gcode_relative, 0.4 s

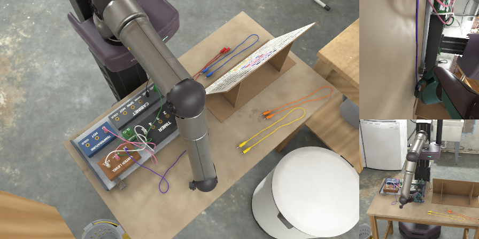R 396 54 -2, -23 79 -57, -97 -23 7, 0, tips 13 39 124, 15 61 127, 7 44 66, -9 40 58, -21 40 52. Base. Camera 696 -234 1149, -33 21 -92, 63 77 -5

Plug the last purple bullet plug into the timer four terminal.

G91 G1 X-0.4 Y-0.9 Z38.0
M100 (index) 0.0 -1.0 0.0
M100 (middle) 0.1 1.1 -1.6
M100 (ring) -0.9 0.7 -0.5
